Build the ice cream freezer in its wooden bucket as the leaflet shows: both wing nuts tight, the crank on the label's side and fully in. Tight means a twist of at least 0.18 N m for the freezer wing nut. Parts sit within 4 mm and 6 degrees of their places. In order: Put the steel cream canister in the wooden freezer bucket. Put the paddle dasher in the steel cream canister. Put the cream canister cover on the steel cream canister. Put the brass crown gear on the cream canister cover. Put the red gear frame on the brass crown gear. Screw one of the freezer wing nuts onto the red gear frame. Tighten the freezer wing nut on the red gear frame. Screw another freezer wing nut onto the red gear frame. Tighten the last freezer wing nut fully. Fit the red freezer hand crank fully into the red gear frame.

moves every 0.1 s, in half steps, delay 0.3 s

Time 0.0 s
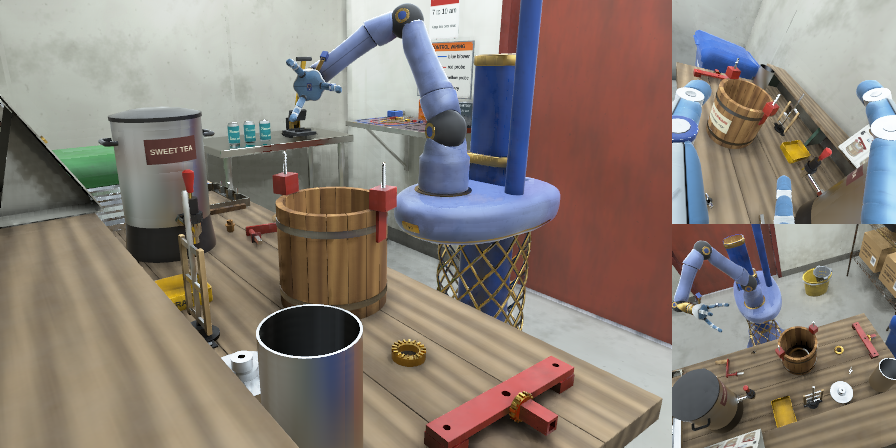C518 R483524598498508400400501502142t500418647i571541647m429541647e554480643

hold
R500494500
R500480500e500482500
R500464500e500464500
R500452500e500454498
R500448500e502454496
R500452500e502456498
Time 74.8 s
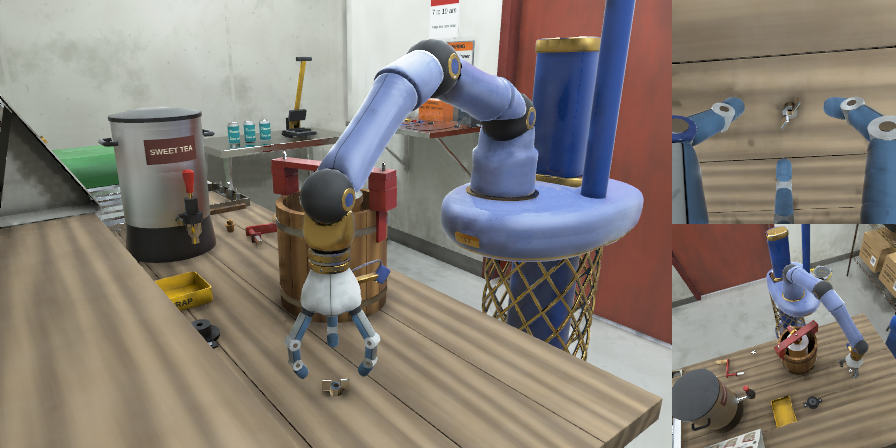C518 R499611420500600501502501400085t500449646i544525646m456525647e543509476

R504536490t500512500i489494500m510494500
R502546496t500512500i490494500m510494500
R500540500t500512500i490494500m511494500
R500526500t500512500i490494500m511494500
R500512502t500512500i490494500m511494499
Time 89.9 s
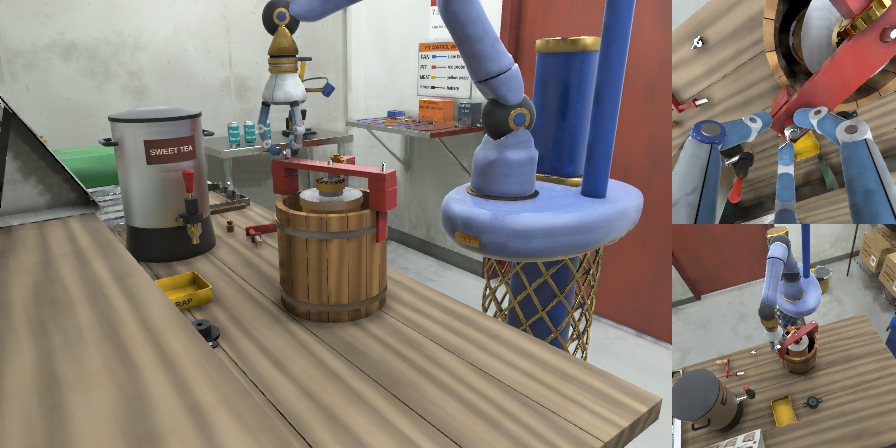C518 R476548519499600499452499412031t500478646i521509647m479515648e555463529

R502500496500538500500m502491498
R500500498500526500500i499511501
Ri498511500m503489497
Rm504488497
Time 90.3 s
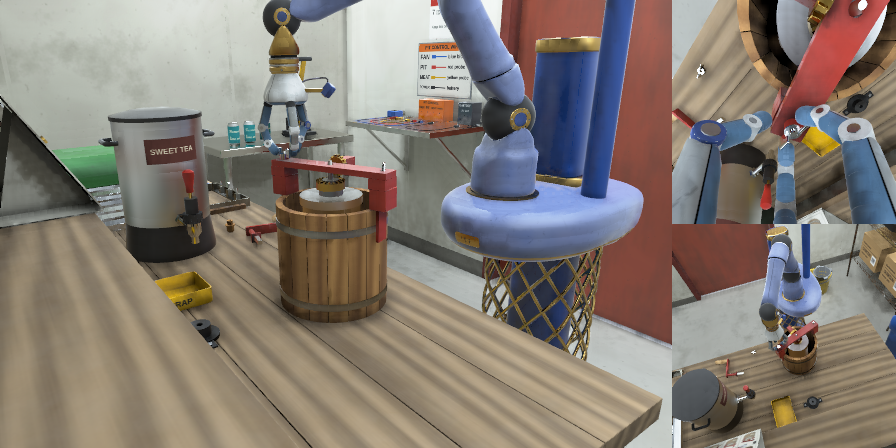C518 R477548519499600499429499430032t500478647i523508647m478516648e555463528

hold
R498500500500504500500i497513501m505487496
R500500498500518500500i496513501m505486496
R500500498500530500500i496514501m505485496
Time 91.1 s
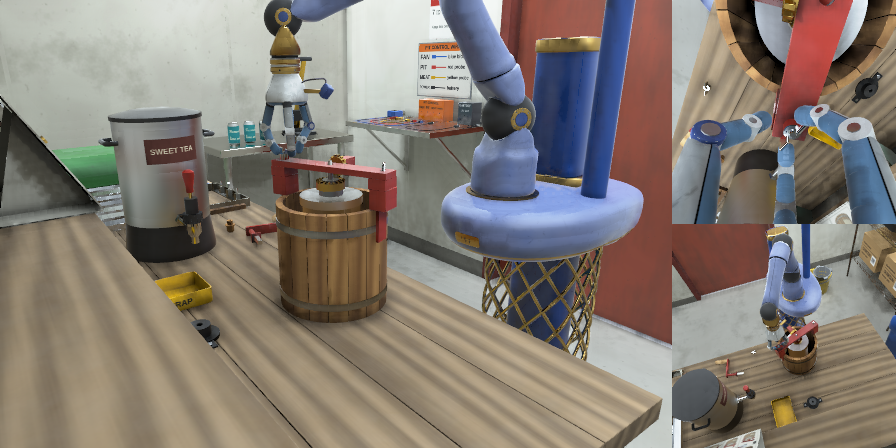C518 R477548518499600500417499445032t500478647i523507647m479515648e556463527

R500500502500500498500t500497500i497518500m504484495
R500498502500490500500t500491500i502522500m499486495
R500498500500478500500t500486500i509526499m493490495
R500496500500470500500t500483500i515531498m485494496
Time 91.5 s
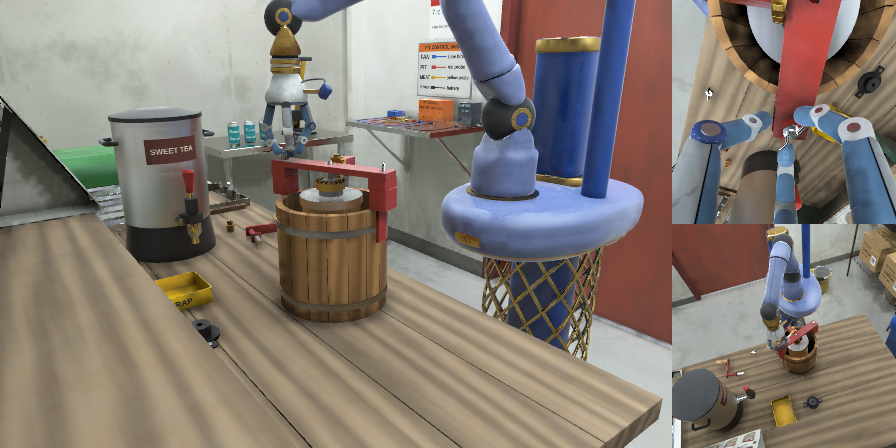C518 R477548518499600500416499446032t500477647i523507646m478515648e555463527

R500494502500470500500t500483500i518517498m480500498
R502486502500480500500t500486500i514500500m478504499
R502478502i507493501m489513502
R506464514500500506500i503491501m497512502
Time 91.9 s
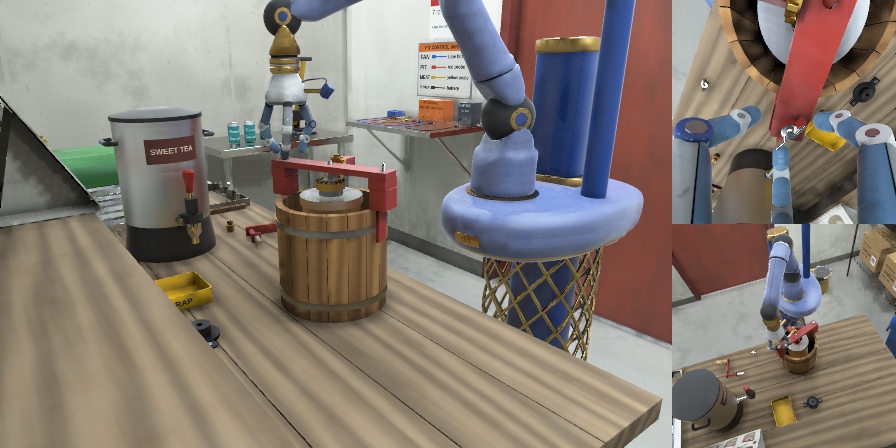C518 R477548518500600500426499432063t500461647i533534645m468508644e555463528

R511456532500500512500i501494501m502509502
R523466563499498522500m502506501
R526488587499498528500i500498500
R528514601503500530500i500499500
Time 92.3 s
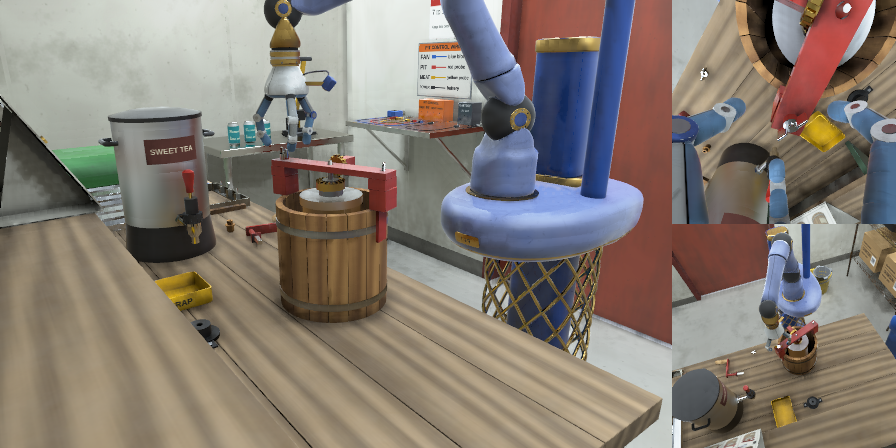C518 R478542520496600500430497428085t500450647i543528646m454521646e560460529

R524534599505500528500
R516554588507498524500
R512566582510498518500
R508578574510500514500
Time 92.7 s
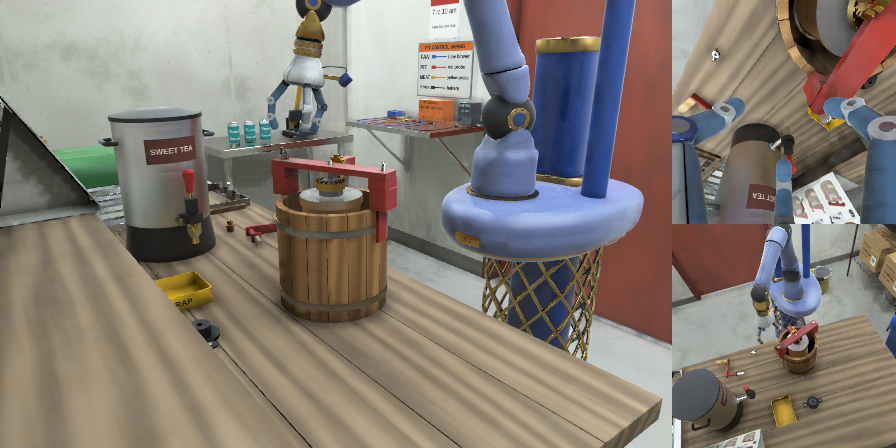C518 R483543540475597500434483427085t500450647i544525646m456526646e575455535

R504584568510500510500
R503590560508500504500
R503594556506500498500
R501598550504500492500
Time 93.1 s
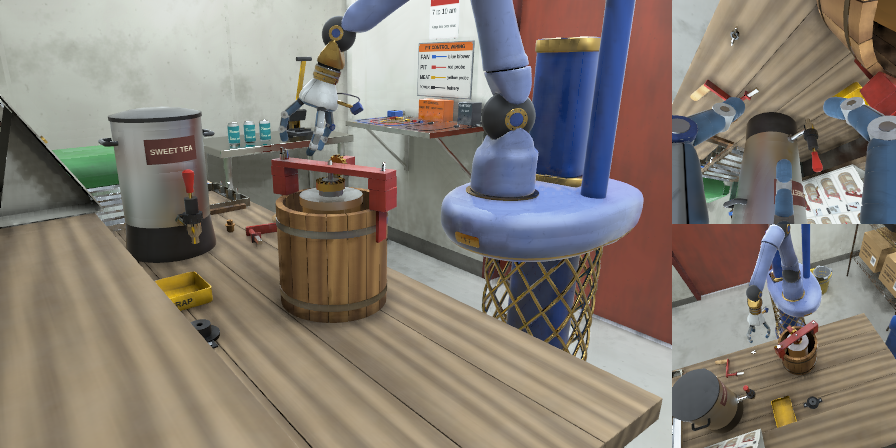C518 R484556554465594505436480426085t500450647i544525646m456526646e574455538

R501598546502498486500
R503600544498498482500
R507600542497498478500
R513598540495500474500
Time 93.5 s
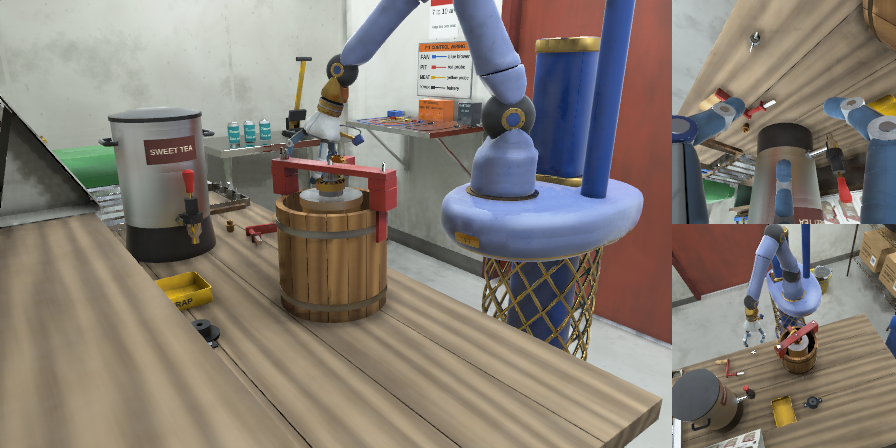C518 R485575566468594508436485424085t500450647i544525646m456526646e559461542

R517596536493500472500
R515588526493498474500
R512576516493498478500
R506554506494498484500
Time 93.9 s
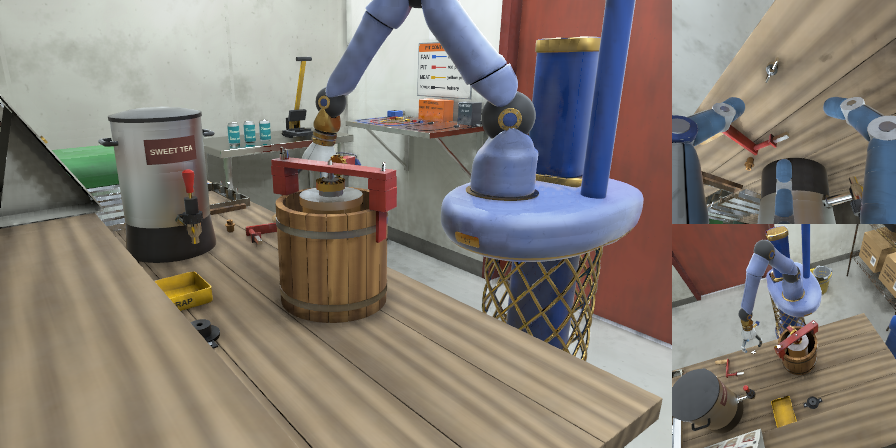C518 R487596574485599505435494424085t500450647i544525646m456526646e543473551

R502534502
R500516500500500498500
hold
hold
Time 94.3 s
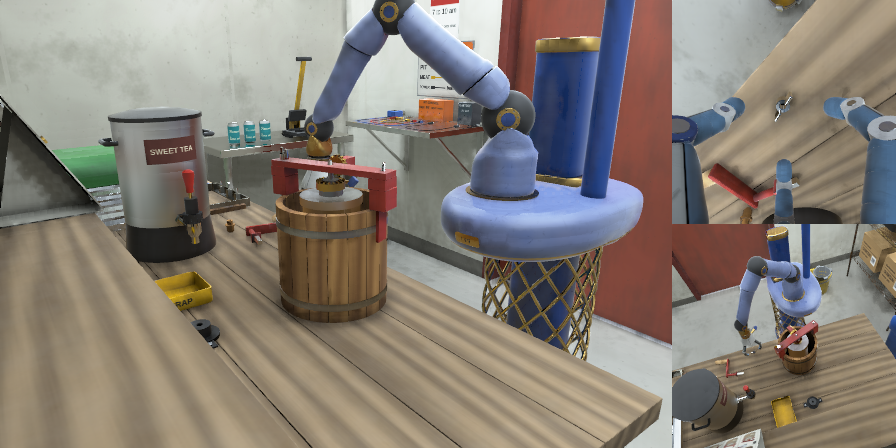C518 R490610577499600500436499423085t500450647i544525646m456526646e534483555

hold
R500510500500502498500t500506500i495497500m505497500
R500522502t500511500i490494500m510494500
R500536502t500512500i490494500m510494500
R502544500t500512500i490494500m510494500
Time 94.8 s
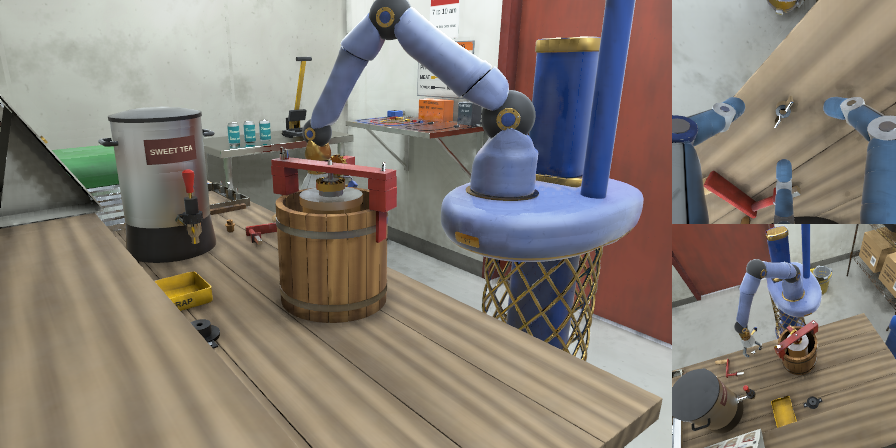C518 R490612577499600500436499423085t500450647i544525647m456525646e533484555

R502538500t500512500i490494500m510494500
R500526500t500512500i490494500m510494500
R500512500t500513500i490494500m510494500
Rt500513500i489494500m510494500
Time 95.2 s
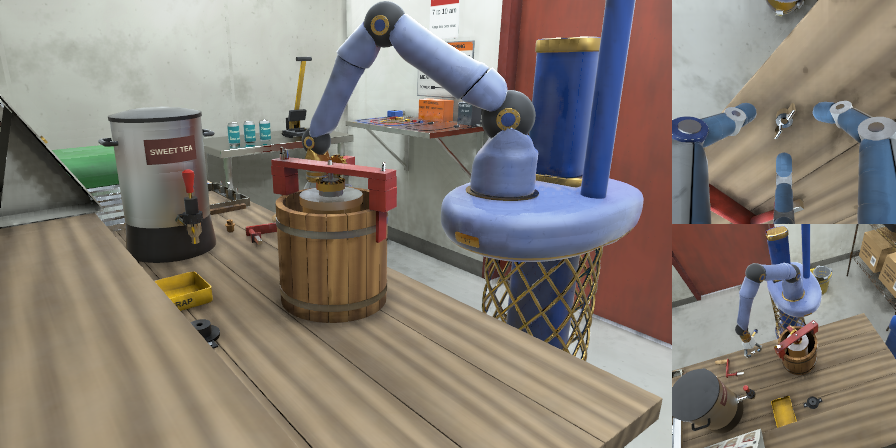C518 R490620578501600500435500424053t500467647i531518647m469518646e529489557

Rt500513500i489494500m510494500
Ri489494500m510494500
Rt500506500i493496500m510494500
Rt500503498i498498498m502499498
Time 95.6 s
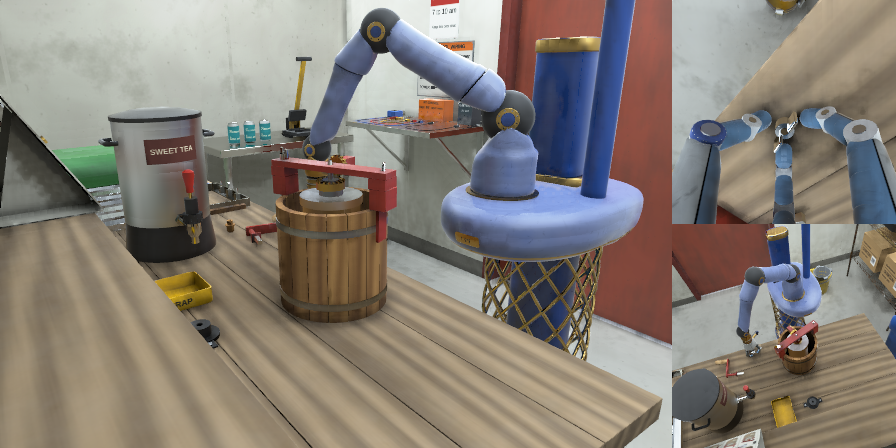C518 R490622578500600500435500424027t500481647i520511647m480512647e529490557

Rt500508496i495495496m504497496
Rt500511494i491492493m507494494
Rt500511494m508493494
R500500500m507493495
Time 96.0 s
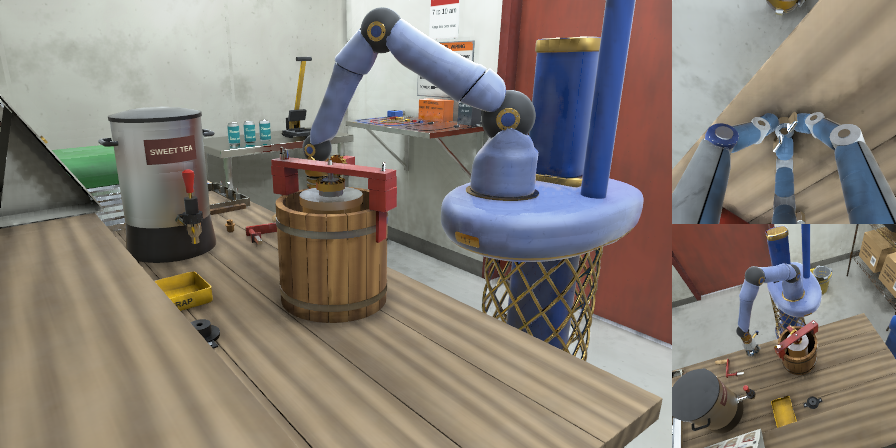C518 R490622578500600500435500424016t500485648i514509647m486509647e529490557

Rt500510495i492492495m506493496
hold
R500498500
R500488500
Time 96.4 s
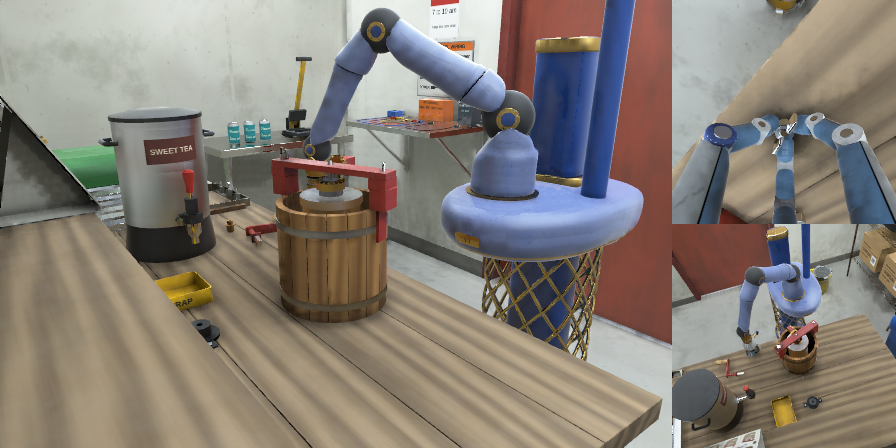C518 R490622578500600500435500424014t500486646i513509646m487509645e529490557

R500474500500498500500i493491495m505492496
R500452498504492506500
R500430496506484514500
R500408488510476518500
R500398482512472520500
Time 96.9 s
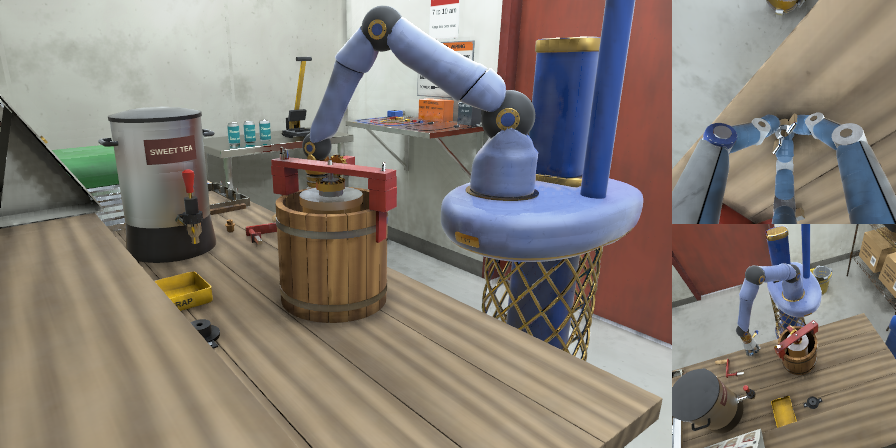C518 R490617578499600501437500422014t500486647i513508645m487508645e531486556

R499396470512470520500
R497398462512470518500i494491495m504493497
R501402452510470516500
R505406444510470514500
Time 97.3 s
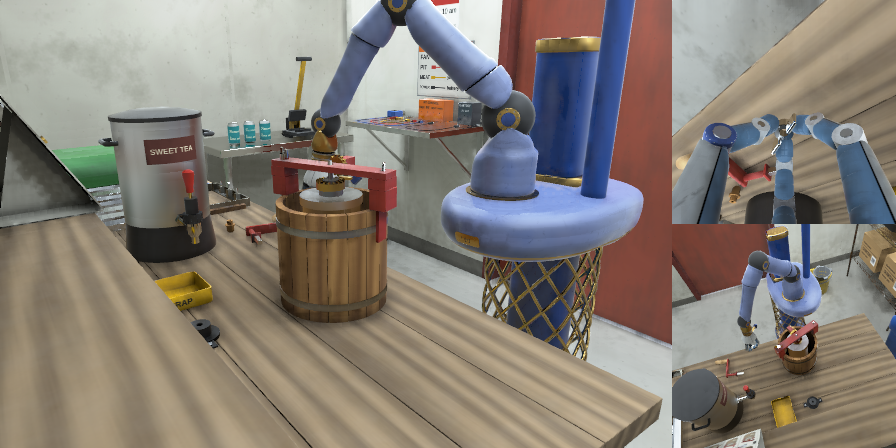C518 R489599575485599506450498413014t500486647i513508645m487508645e546470551

R513408440508470512500
R520412436508470510500t500512494i495491496
R528416435506470506500
R534420431504470502500
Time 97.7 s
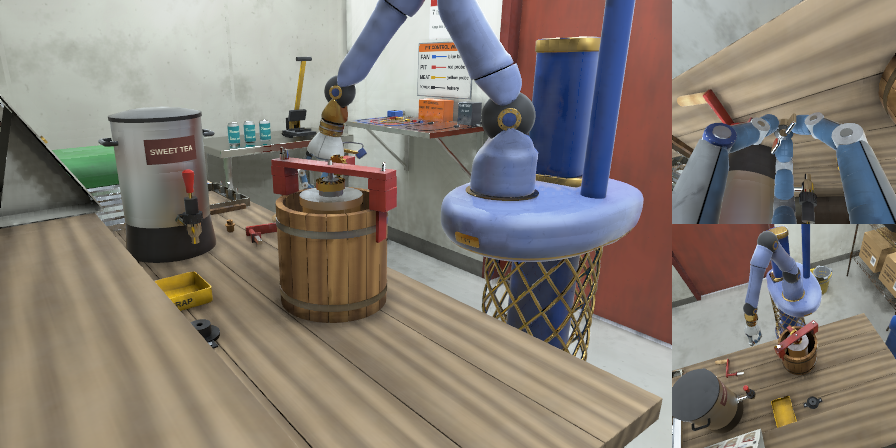C518 R490579564472596509471500404014t500485647i513508645m487508645e564459543

R538426429504470500500m503492497
R540432425504470498500
R544438419502470494500
R544442415500470492500
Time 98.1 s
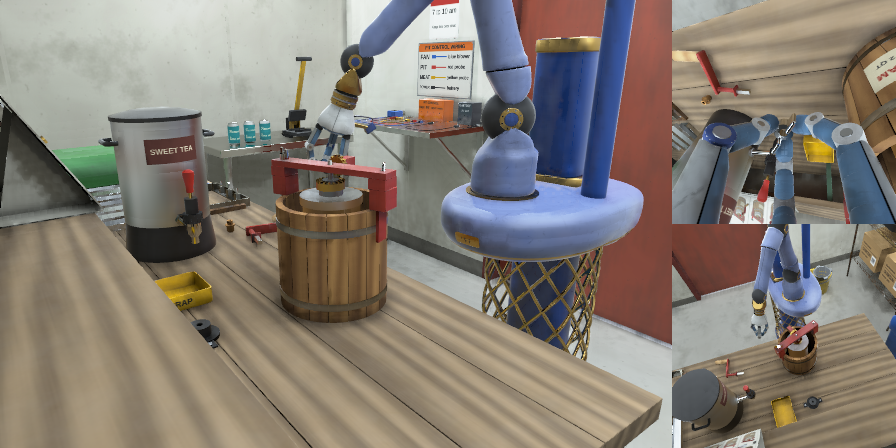C518 R495561551466594506492504400014t500485647i513508645m487508645e584453537

R542450411500470488500i496491497m502493498
R540456407500470486500
R540464403502470484500
R540470401502470482500
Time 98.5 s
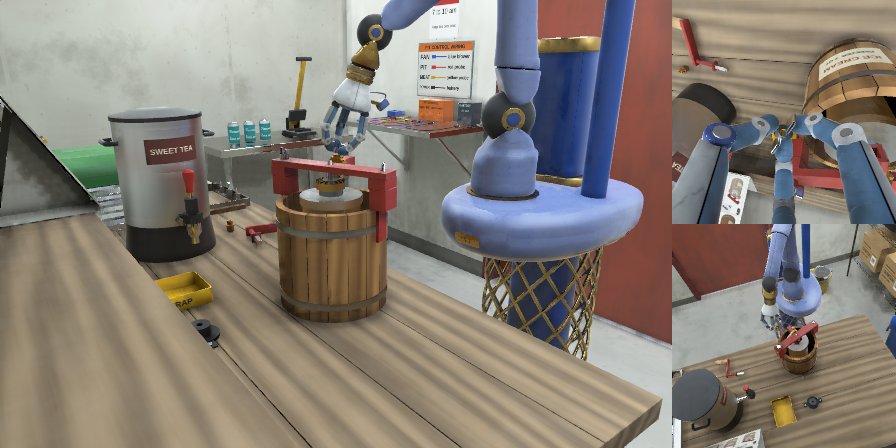C518 R504548534467595502513506401014t500485647i513508645m487508645e598452534

R538476397504470480500
R536482395507470478500
R534490395511470476500
R532496395511470476500
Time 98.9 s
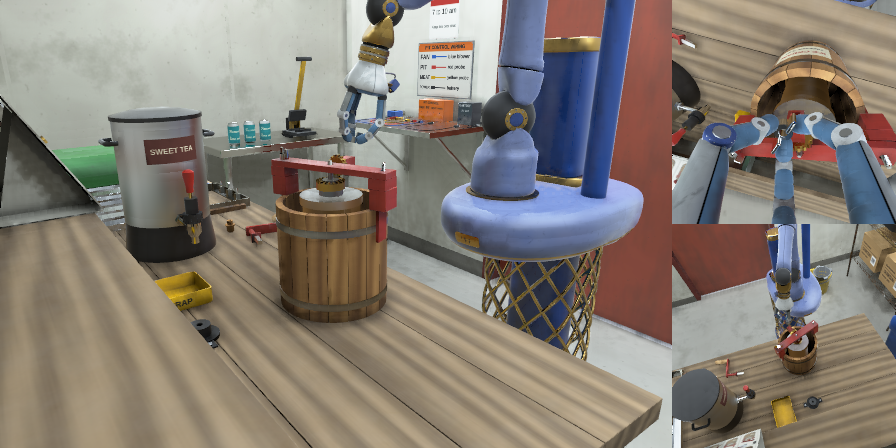C518 R513541514478597498534506406014t500485647i513508646m486508645e601452534

R528504403511472478500
R522510418510478482500
R513518450506486488500
R505520478502494494500
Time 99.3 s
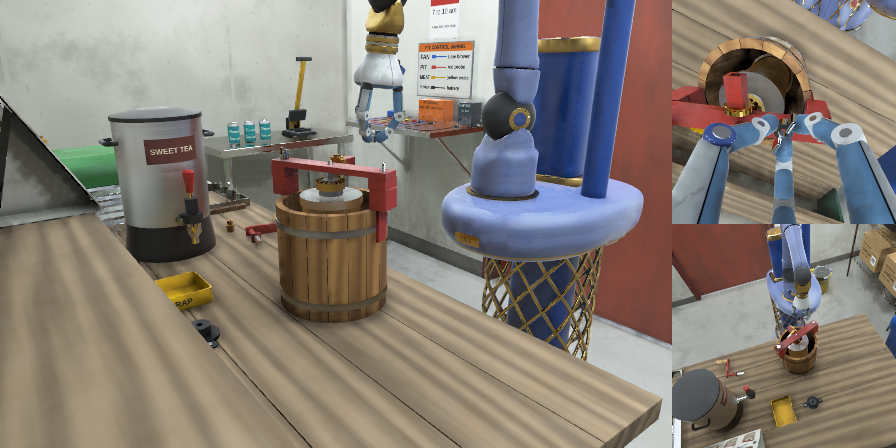C518 R520539492492600503554507416014t500485647i513508646m486508645e590452531

R502512494
hold
R500502500
hold
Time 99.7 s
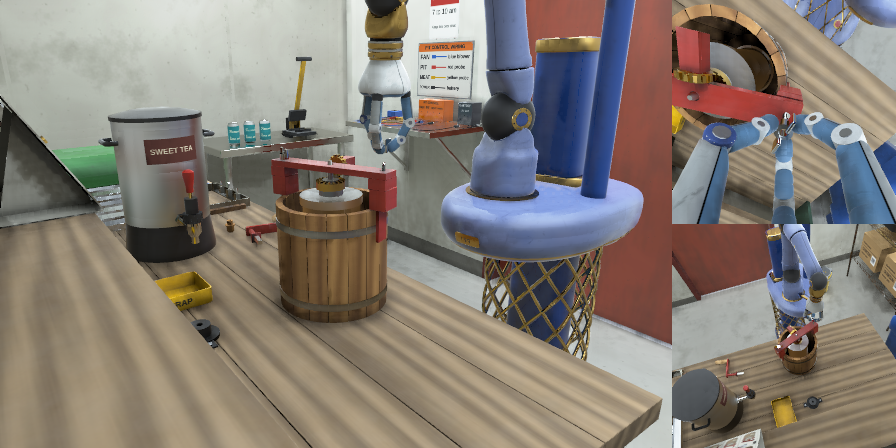C518 R523543483499600508561507421014t500485647i513508646m486508645e583453528

hold
R500506498500500502500
R500514498500500504500
R502518498
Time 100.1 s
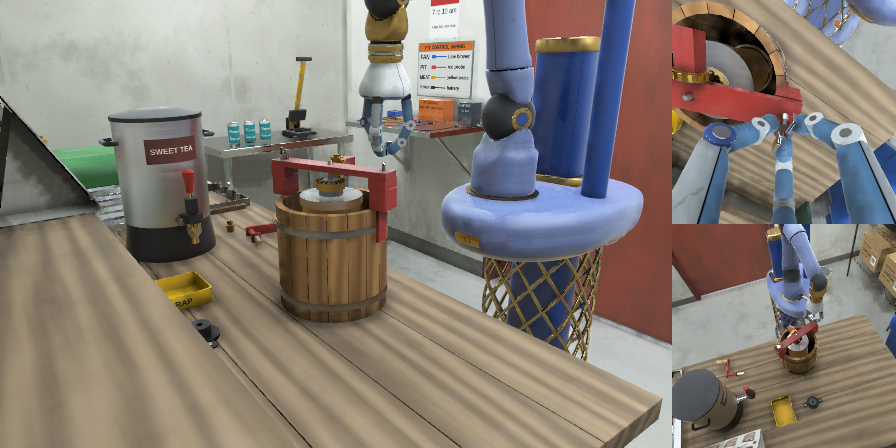C518 R523543483499600507561506421014t500485647i513508646m486508645e583453528

R500516498
R500516500
R500514500t500513493
R500512500
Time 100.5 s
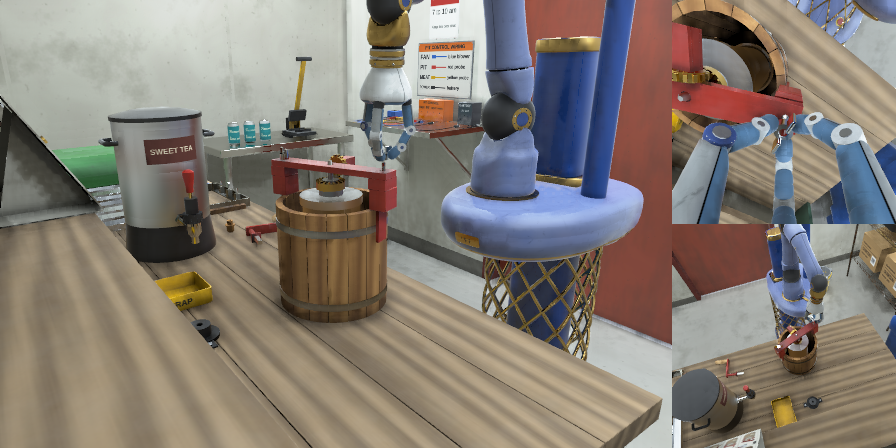C518 R523546483497600507561508421014t500485647i513508646m486508645e582453528

R500512500500502502500
R500508500500516502500
R500504500500532500500
R498504500500540500500
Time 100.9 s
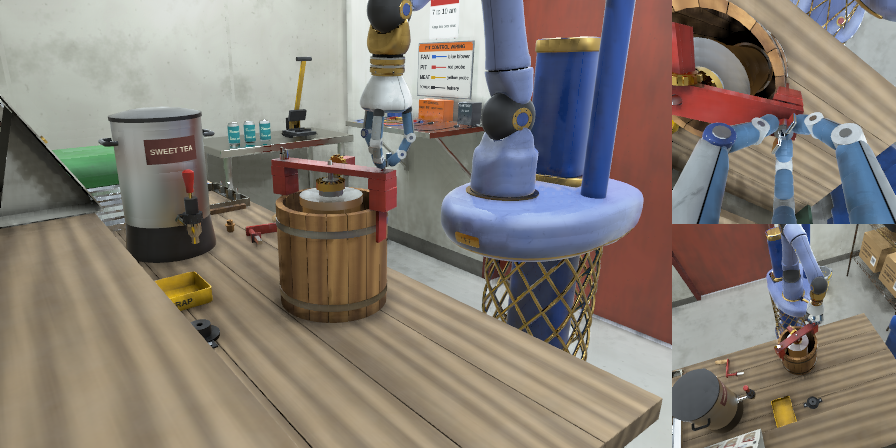C518 R523549483497600507561508421014t500486646i513508646m486508645e581454527

R498502500500542500500
R498502500500542500500
R498504500500542498500
R498502500500542500500
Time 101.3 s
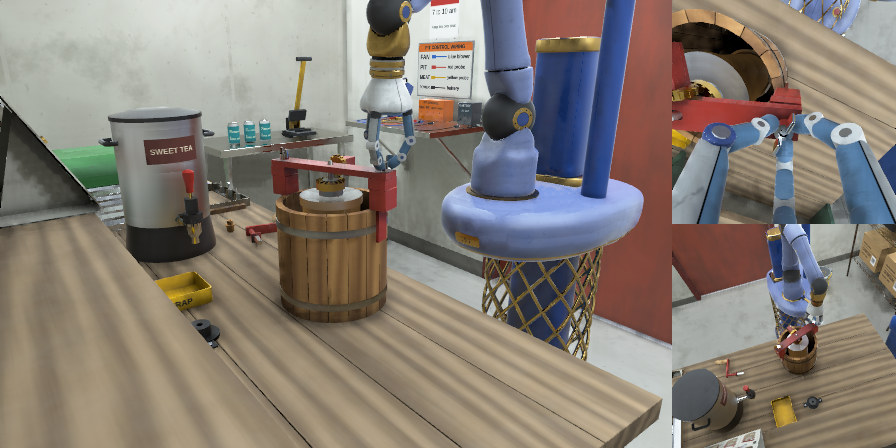C518 R523549483498600508543508410014t500486646i513507645m487509645e580454527

R498502500500542500500
R498502500500542500500
R498502500500540500500
R500502500500526500500
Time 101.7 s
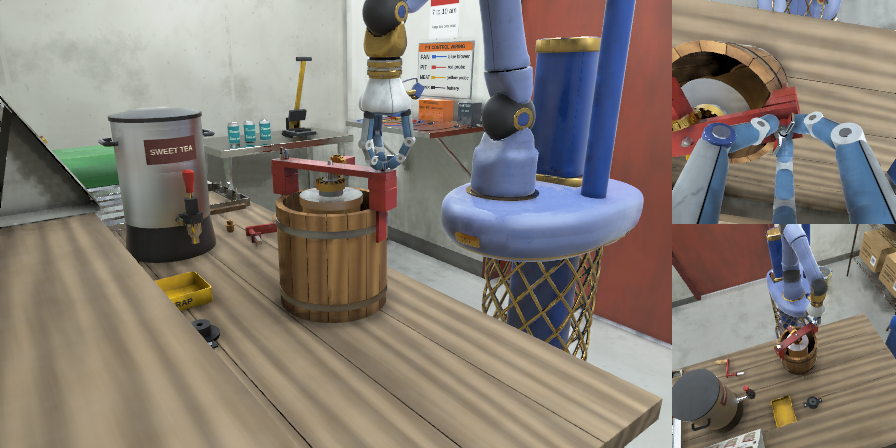C518 R523549483500600508515508401014t500485646i513507646m487509645e579454526

hold
hold
Rt500510496i497495498m502495499
R500500502t500503498i499498499m501498499
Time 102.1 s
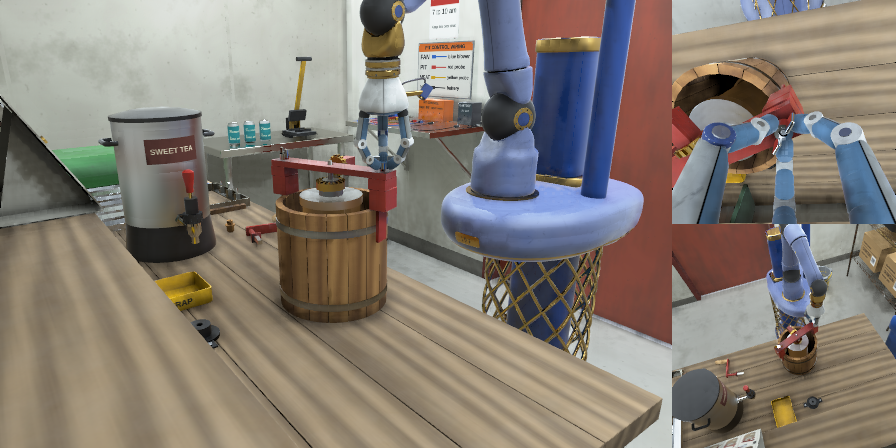C518 R523549483502600507492508401014t500485646i513507646m487509645e579454526

R502496502498500500500t500499500i501500500m499500500
R504494504494500500500t500499500i501500500m499500500
R506490504494500502500t500498500i502500500m498500500
R506488506494500502500t500498500i503501500m498500500
R506490506492500502500t500493500i506502500m495501500
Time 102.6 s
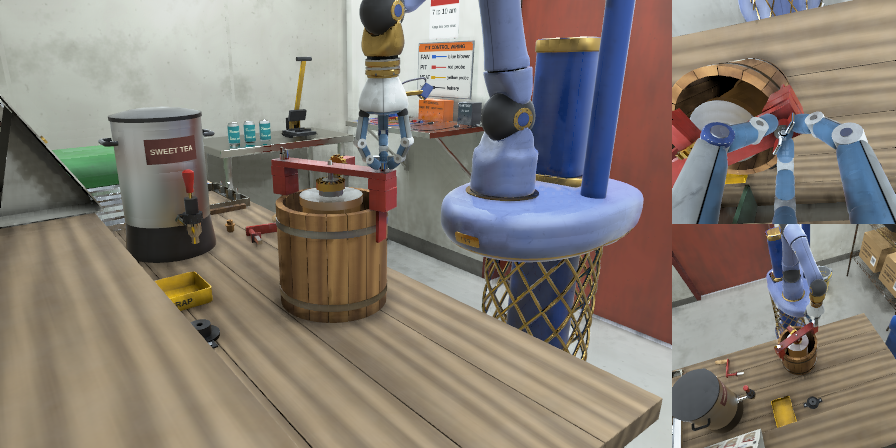C518 R523549483502600506492506400017t500484647i514508646m485510646e580454527

R506492510492500502500t500488500i512506500m488505500
R503496528496496500500t500488500i514507500m485506500
R503498544498492500500i510505500m486504500
R517500546500490500500i503502500m489501499
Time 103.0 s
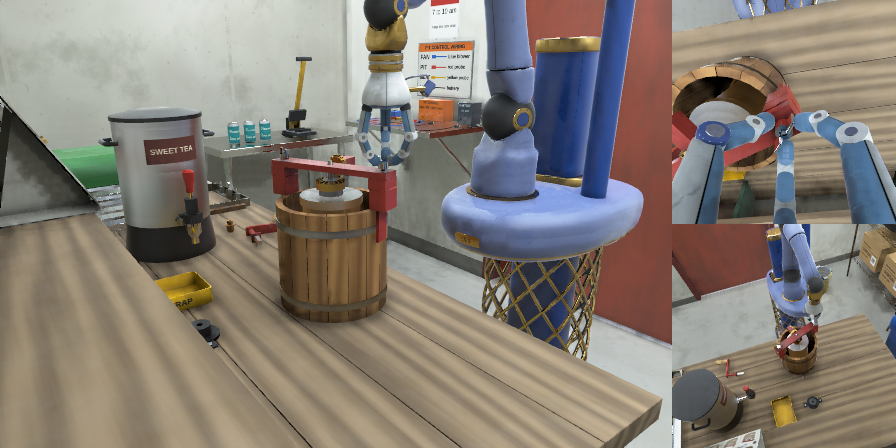C518 R525547484501600500492500400031t500477647i520512646m480514646e585453529

R537500535500490500500i499500500m494499499
R550500509502488500500m500499499
R548500485502488500500m504499500
R531500463500488500500m506501501
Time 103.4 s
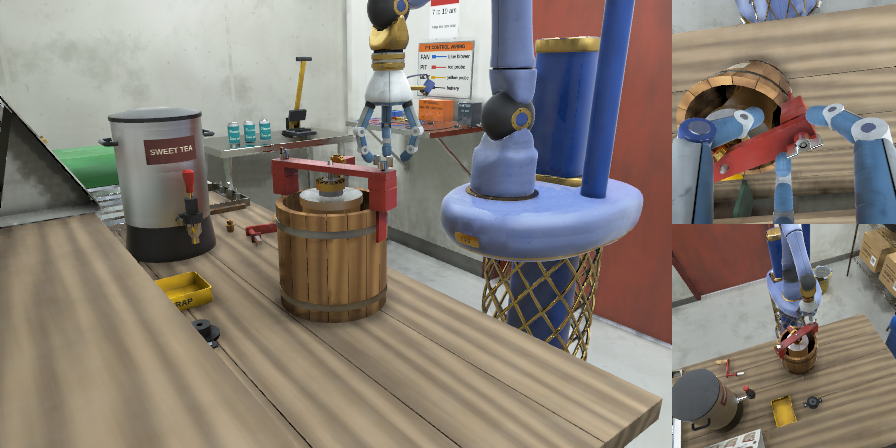C518 R528547492500600499499499400054t500469647i528516646m462518646e592452532

R509500452500490498500m506500501
R483502454500488498500m506500501
R463502457500486498500
R450502479500486500500m503513503
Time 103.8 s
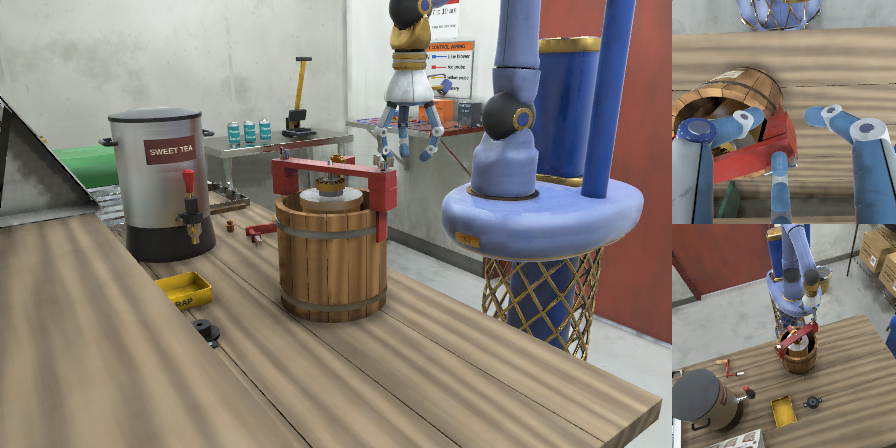C518 R535547487500600500506500400050t500469647i527516646m465509645e595452532

R446504503498486500500m496519506
R455506527498486500500m487522508
R473506545500488500500m479524509
R499506550500488500500m474520508
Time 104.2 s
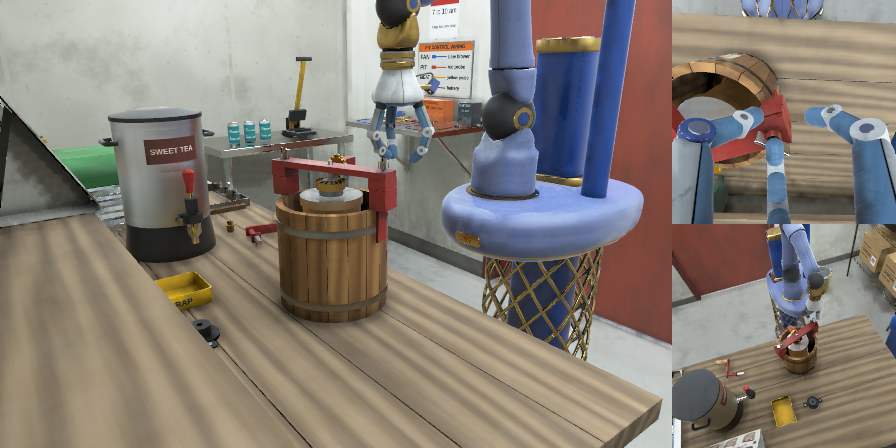C518 R527546484501600500515500401034t500469647i527516646m488504640e586453529

R527506545500490500500m481512504
R543506523502490500500m485504503
R550508501504490498500m493497502
R541510475504488496500m503494501
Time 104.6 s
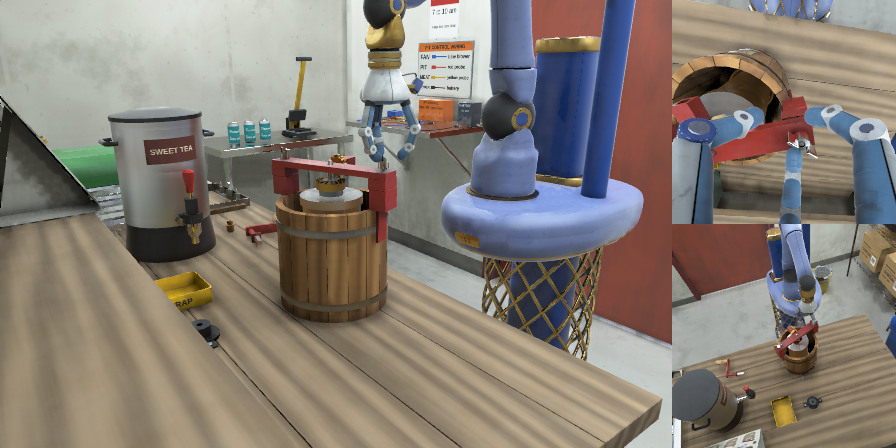C518 R526546492500600498523498403054t500469647i527516646m470531647e591452532

R525510457504486496500m512492500
R501510450504486496500m519494500
R477510453504486496500m521500500
R459510471504486494500m520507500
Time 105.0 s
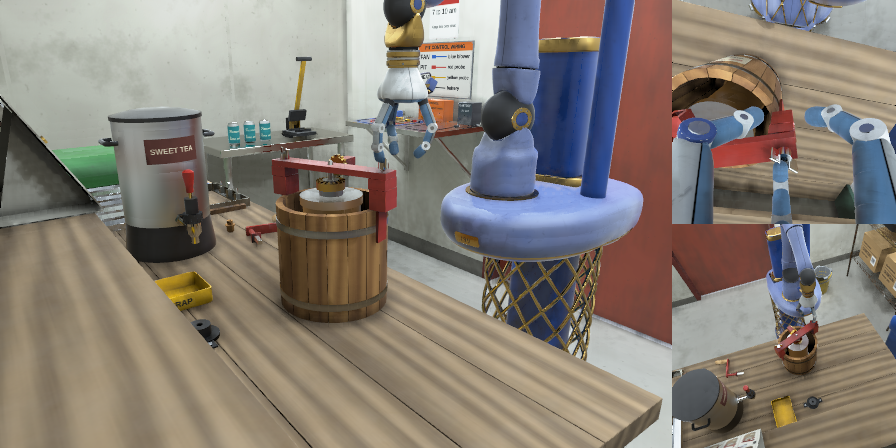C518 R533546489498600498529499404059t500469647i527516646m452517647e596452533

R450508493502486496500m514513501
R458506519500486498500m506516502
R471506541500488498500m498513503
R495502552500488500500m495503501
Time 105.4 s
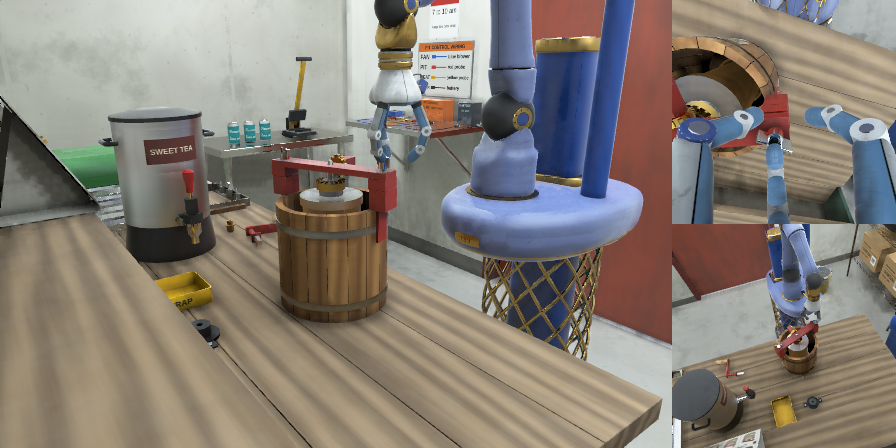C518 R525547484500600500537500407040t500469647i527516646m479509644e586453529

R517500550502488500500m496500501
R539500531502488500500m495497500
R548500509502490500500
R544500483500490500500m501496499
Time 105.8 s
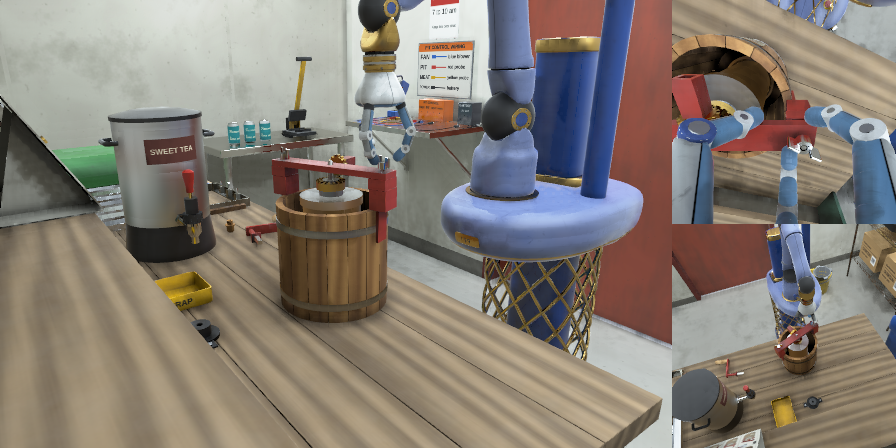C518 R524547493500600500545500411048t500469647i527516646m473520647e588452531

R533500463500488500500m503498499
R509502448500488498500m504501500
R483502448500488498500m502507501
R457502463500488498500
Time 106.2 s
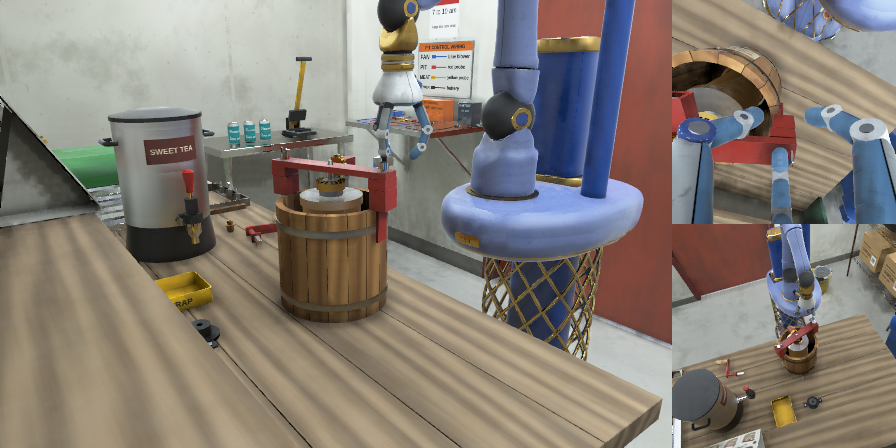C518 R532547492500600500552500414045t500469647i527516646m472509645e595452532

R444502487500488500500m497506501
R448502515500488500500m496503501
R457500535500488502500m495501501
R481500550500490502500m496500501
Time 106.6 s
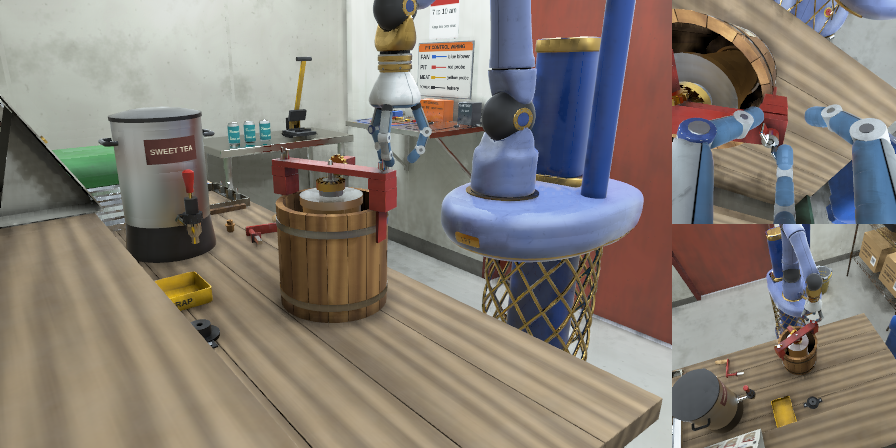C518 R525548485501600500559500419045t500469647i527516646m476517646e585453529

R507500552500490500500m498498500
R531500539500490500500m500496500
R546500521500490500500m502495499
R548500495500490500500m504495499
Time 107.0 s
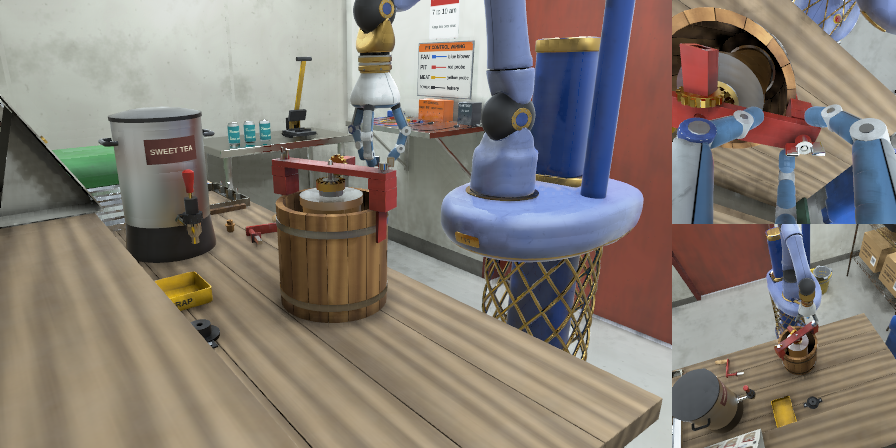C518 R521548493501600500565500424050t500469647i527516646m469521648e586453530

R541500471502488500500m506497499
R519502452502488498500m506500499
R497502444500488498500m504507501
R469504455500488500500m500508502
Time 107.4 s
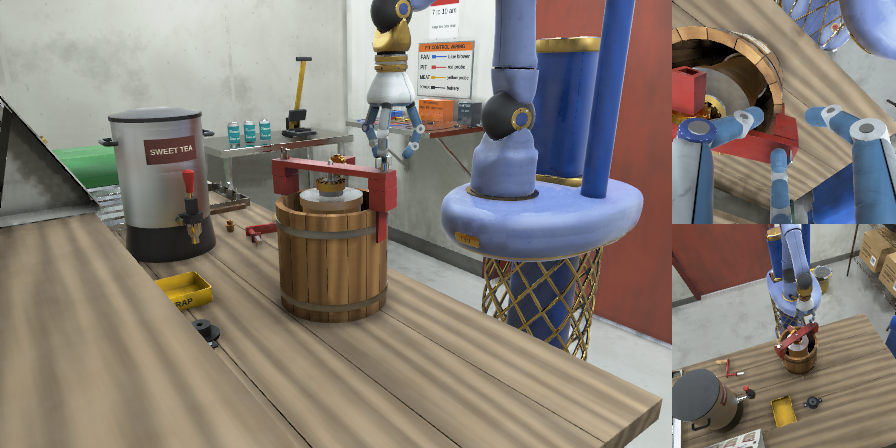C518 R529547494500600500570500429046t500469647i527516646m470508646e593452532

R451502473500488500500m497508502
R446500501500488500500m496505501
R452500519500490500500m495502501
R476502509m496500501
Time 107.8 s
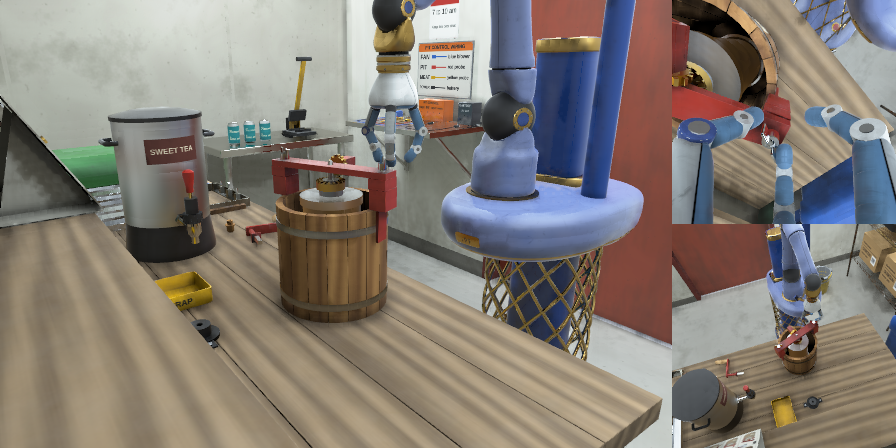C518 R525548485500600501576500435044t500469647i527516646m477516646e585453529

R498504488500498500500
R508502484m499497500
Rm500496499
Rm501497499
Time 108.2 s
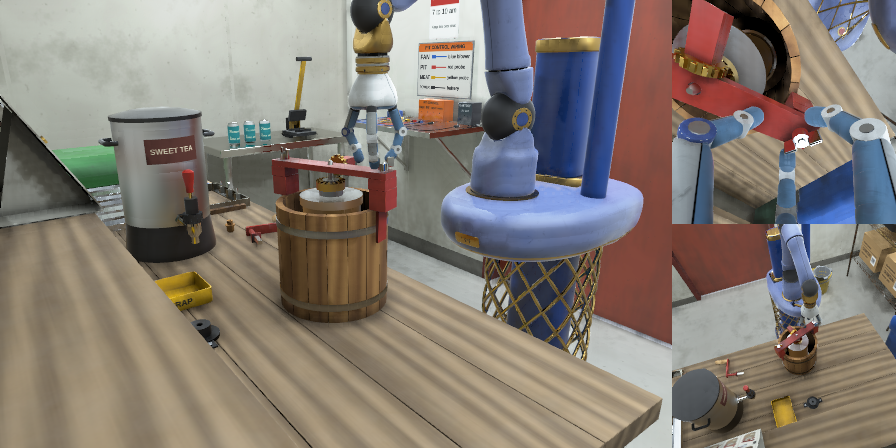C518 R519548486501600501579500439048t500469647i527516646m472520647e581454528

hold
Rm501499500
R498496504498500502500
R496492510
R494492518498500502500
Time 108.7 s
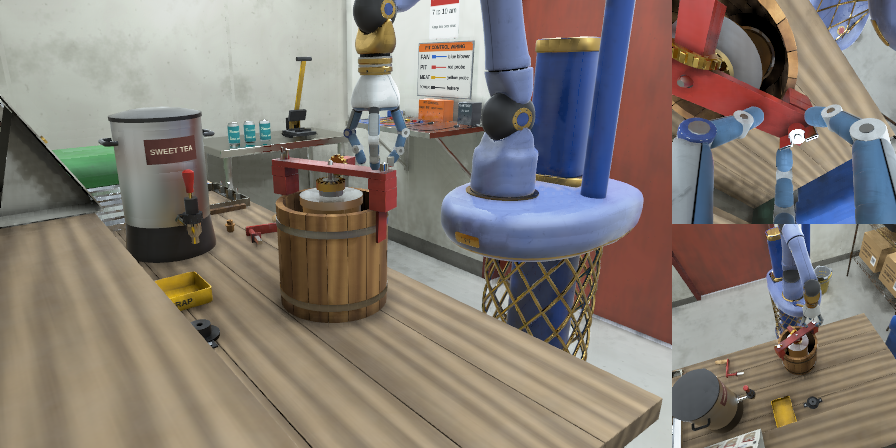C518 R520548485501600501579500439047t500469647i527516646m473516647e581454528

R493494524
R497498532
R503500538m502498499
R515500534m503497499
